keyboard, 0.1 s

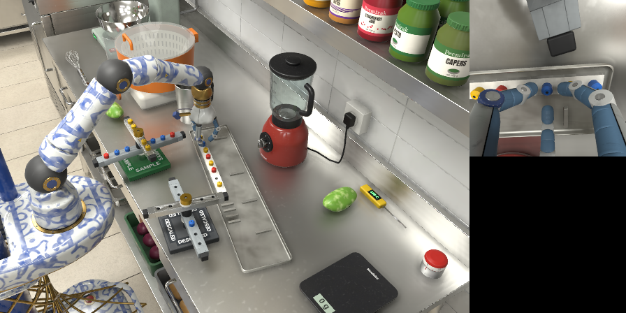R -92 1062 1326, 0 100 0, 29 0 96, 32, tips 0 -24 147, 21 12 147, -21 12 146. Base. Camera 1107, 1 65 76, 100 -2 0

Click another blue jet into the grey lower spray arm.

> f3 x5 thumb 0 3 0 index -3 -1 0 middle 3 -1 0
